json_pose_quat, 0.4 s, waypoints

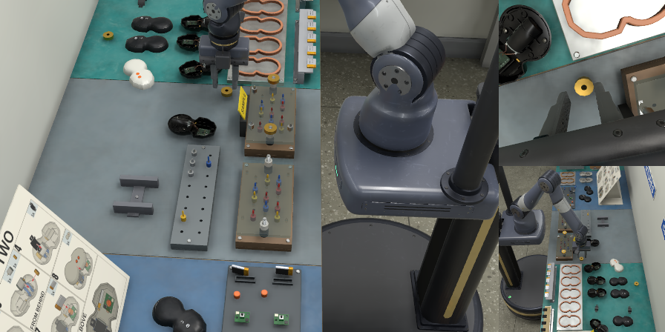R 426 -210 839, 1 0 -100, -100 2 -1, 35. Base. Camera 313 1020 1902, 3 -67 -74, -100 -5 0
{"arm": {"position": [0.426, -0.210, 0.839], "rotation": [0.003, -0.700, 0.714, -0.004], "gripper": 0.035}, "base": [0.000, 0.000, 0.000]}

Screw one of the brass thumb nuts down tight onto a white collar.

{"arm": {"position": [0.423, -0.211, 0.833], "rotation": [0.002, -0.709, 0.705, -0.003]}}
